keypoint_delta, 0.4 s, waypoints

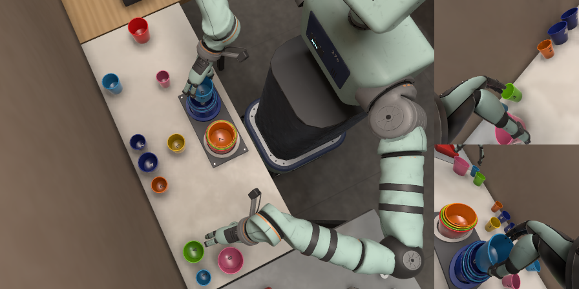R -56 877 367, 0 100 0, -69 0 -72, 59, tips 13 1 105, 18 73 105, 3 73 105. L 11 915 -35, 0 100 0, 94 0 35, 81, tips 12 12 103, 18 -90 104, 3 -91 104. Base. Camera 1050, -1 98 22, 100 1 0

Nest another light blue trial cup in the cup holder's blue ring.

R500500500490500489510500510t500512501i499493500m500496499 L513534425496500511506500490t500500500i500500500m500500500 B500500500
